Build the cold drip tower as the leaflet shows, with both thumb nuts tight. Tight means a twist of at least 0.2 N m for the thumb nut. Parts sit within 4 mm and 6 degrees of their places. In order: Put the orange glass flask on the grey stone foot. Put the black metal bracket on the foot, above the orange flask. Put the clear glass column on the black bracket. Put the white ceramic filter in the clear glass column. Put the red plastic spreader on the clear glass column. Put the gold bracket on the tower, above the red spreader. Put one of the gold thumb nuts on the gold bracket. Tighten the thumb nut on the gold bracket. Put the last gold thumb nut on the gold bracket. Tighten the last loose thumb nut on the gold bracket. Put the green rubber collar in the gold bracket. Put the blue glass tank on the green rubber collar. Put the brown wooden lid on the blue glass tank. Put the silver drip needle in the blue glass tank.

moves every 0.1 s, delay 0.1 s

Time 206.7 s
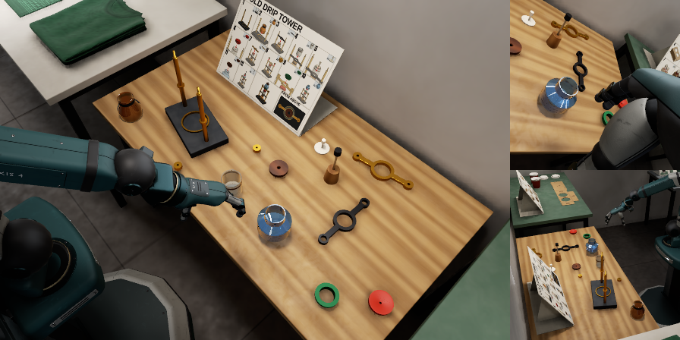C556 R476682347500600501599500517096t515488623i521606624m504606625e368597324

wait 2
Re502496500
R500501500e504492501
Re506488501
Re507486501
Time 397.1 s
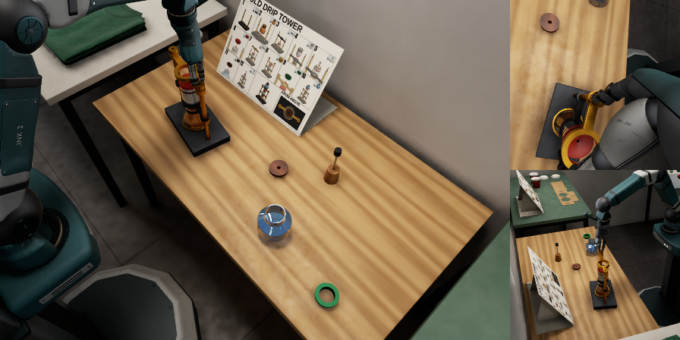C556 R461663451488580559515560422096t515487623i524603625m506613624e412582370

R487500490500441500500
R489500487500441500500
R492500485500442500500m500499500
R496500484500441500500
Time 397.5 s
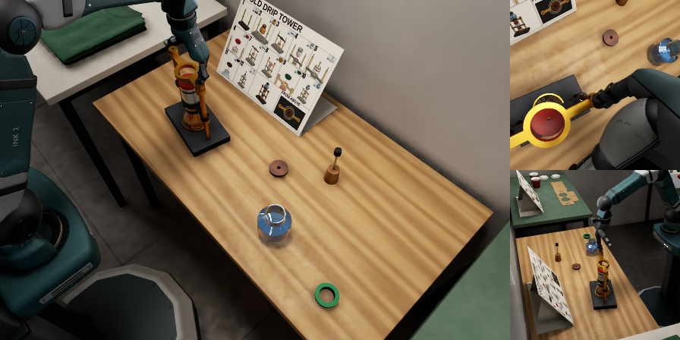C556 R454663446447580528571560462096t515487623i524603625m506607625e412580367

R500500484500441500500
R504500484500441500500
R507500485500441500500
R510500487500441500500
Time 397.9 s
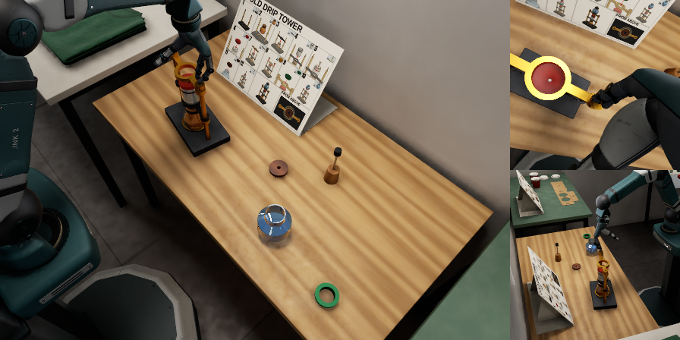C556 R453663437445580477574560531096t515487623i524603625m506606625e413580367

R512500489500442500500
R514501492500442500500
R516500495500441500500
R517500499499441500500
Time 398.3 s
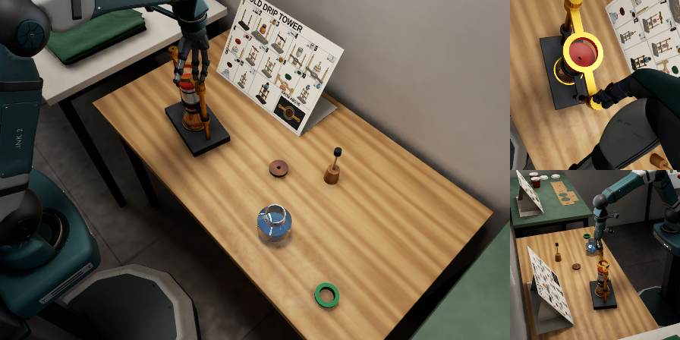C556 R460663431483580443523560577096t515487623i524603625m506606625e415582368

R516500503499441500500
R515500507500441500500
R513500510500441500500
R511500512500441500500
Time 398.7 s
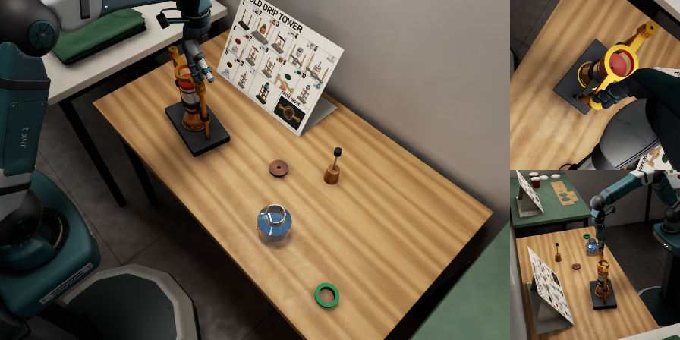C556 R469663432535580451454560565096t515487623i524603625m506606625e416584371

R508500514500442500500
R504500515500442500500
R500500516500441500500
R497500516500442500500
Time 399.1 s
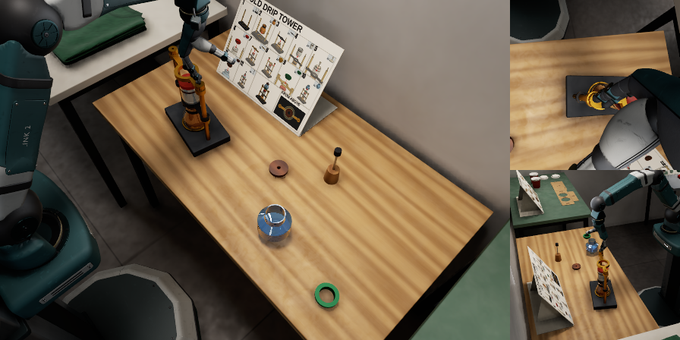C556 R473663440560580496420560506096t515487623i524603625m506606625e416585373

R496502513500451500500
R495504509500464500500
R496506505500479500500
R499508501
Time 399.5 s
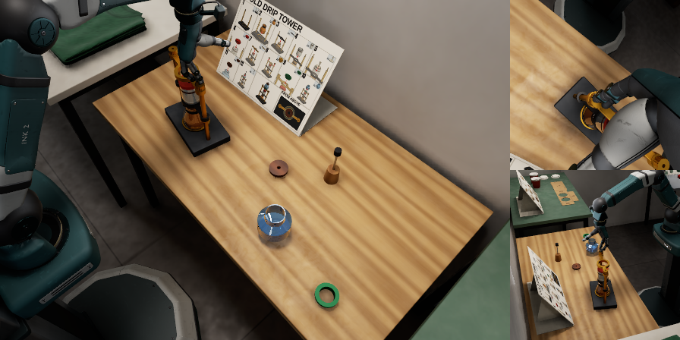C556 R471664447547580537437560451096t515487623i524603625m506606625e415584373

R503507496500516500500
R507505491500541500500
R508505487500555500500m501504500
R505504484501560499500
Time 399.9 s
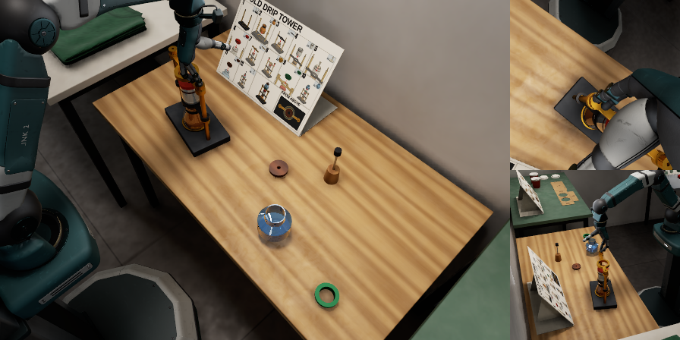C556 R472665445554580526428560465096t515487623i524603625m506603625e415585373

R501504484501560499500m501506500
R498504484500560500500i500504499
R494504485500560500500m501507500
R491504486500560500500i500505498m501508500
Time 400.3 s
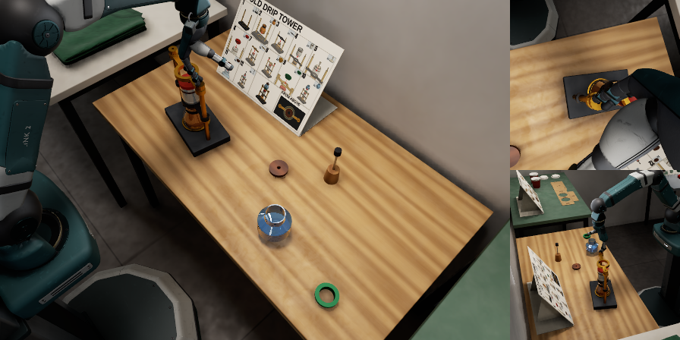C556 R472665436555580475427560533096t515487623i524603625m506603625e417585373

R487505489500560500500i500505498m501508500
R485505492499560501500m501509499
R484505496499560501500i500505498
R483505500499560501500i500505498m502510498
